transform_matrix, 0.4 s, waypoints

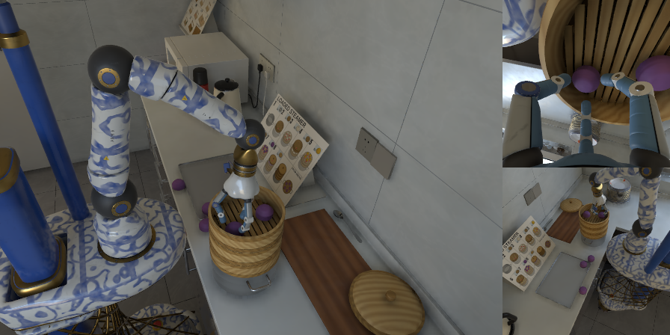R 348 -119 265, -18 -13 -97, 90 -41 -11, 52, tips 0 -35 146, 29 17 146, -29 17 146. Base. Camera 121 -741 968, 31 72 -62, 93 -37 3
matrix: 0.386 0.905 -0.181 0.348 0.902 -0.411 -0.133 -0.119 -0.195 -0.112 -0.974 0.265; gripper: 0.052; thumb: 0.000 -0.035 0.146; index: 0.029 0.017 0.146; middle: -0.029 0.017 0.146
base: 0.000 0.000 0.000

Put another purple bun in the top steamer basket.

matrix: 0.426 0.891 -0.158 0.349 0.889 -0.444 -0.108 -0.059 -0.167 -0.094 -0.982 0.314; gripper: 0.060; thumb: 0.000 -0.037 0.146; index: 0.033 0.019 0.146; middle: -0.033 0.018 0.146
